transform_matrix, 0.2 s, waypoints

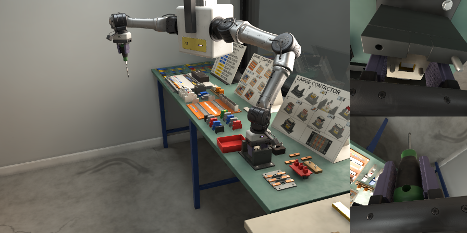R 419 -241 404, 0 0 -100, 49 -87 0, 31. L 308 642 46, 0 0 -100, 92 -39 0, 52. Base. Camera 1296 1376 763, -55 -73 -40, -78 62 -7
right matrix: 0.875 0.485 0.003 0.419 0.485 -0.875 -0.001 -0.241 0.002 0.003 -1.000 0.404; gripper: 0.031
left matrix: 0.393 0.920 0.004 0.308 0.920 -0.393 0.003 0.642 0.004 0.002 -1.000 0.046; gripper: 0.052
base: 0.000 0.000 0.000

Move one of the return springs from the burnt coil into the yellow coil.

right matrix: 0.875 0.485 0.003 0.419 0.485 -0.875 -0.002 -0.241 0.002 0.003 -1.000 0.405; gripper: 0.000
left matrix: 0.393 0.919 0.001 0.308 0.919 -0.393 0.004 0.642 0.004 -0.001 -1.000 0.046; gripper: 0.062
